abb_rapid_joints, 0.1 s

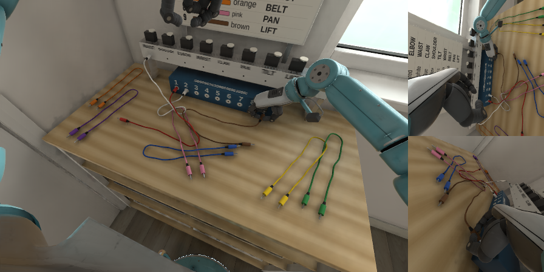R joints 83 9 -67 55 88 -65 -58, 627 5 23, 15 0 -99, -2 100 0, 1, tips 19 34 106, 19 56 107, 6 45 62. L joints 126 37 -73 106 87 -110 26, 483 192 326, -2 49 -87, -84 47 28, 10, tips 18 -29 107, 18 -65 108, 6 -43 74. Torso joints 205. Base. Camera 182 28 450, 56 23 -79, 38 -92 0
T_ROB_R: MoveAbsJ [83.2,9.3,-67.1,55.3,88.1,-65.2,-57.8], vmax, fine, tool0;
T_ROB_R: g_MoveTo 1.1;
T_ROB_R: Set_thumb [19.5,34.4,106.3];
T_ROB_R: Set_index [18.8,55.7,107.3];
T_ROB_R: Set_middle [6.3,45.3,62.1];
T_ROB_L: MoveAbsJ [126.5,36.8,-73.5,106.5,86.9,-109.6,26.3], vmax, fine, tool0;
T_ROB_L: g_MoveTo 10.0;
T_ROB_L: Set_thumb [18.0,-29.0,106.8];
T_ROB_L: Set_index [17.6,-64.9,107.9];
T_ROB_L: Set_middle [6.1,-43.2,73.8];
Set_torso [204.7];
Set_base [0.0,0.0,0.0];

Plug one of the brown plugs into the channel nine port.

T_ROB_R: MoveAbsJ [84.5,5.8,-65.8,47.1,91.5,-69.3,-66.1], vmax, fine, tool0;
T_ROB_R: g_MoveTo 0.0;
T_ROB_R: Set_thumb [19.7,39.2,103.8];
T_ROB_R: Set_index [19.8,50.7,104.7];
T_ROB_R: Set_middle [6.2,45.4,62.0];
T_ROB_L: g_MoveTo 10.2;
T_ROB_L: Set_index [17.3,-65.1,108.3];
T_ROB_L: Set_middle [5.8,-43.6,73.8];
Set_base [0.1,0.0,0.0];
